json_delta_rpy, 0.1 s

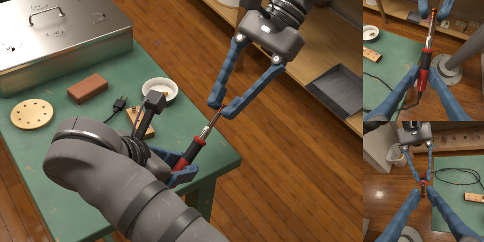R 554 99 1081, 31 67 -67, 90 -44 -2, 15. L 592 184 1001, -31 -64 -71, -90 44 0, 18. Camera 451 641 1627, 21 -65 -73, -94 -34 4

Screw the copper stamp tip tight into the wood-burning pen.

{"right": {"position": {"x": -2.7, "y": -6.4, "z": 5.9}, "grip": 0.19}, "left": {"position": {"x": 5.3, "y": -5.4, "z": -2.8}, "rotation": {"roll": 1.5, "pitch": -1.6, "yaw": -0.5}, "grip": 0.00}}
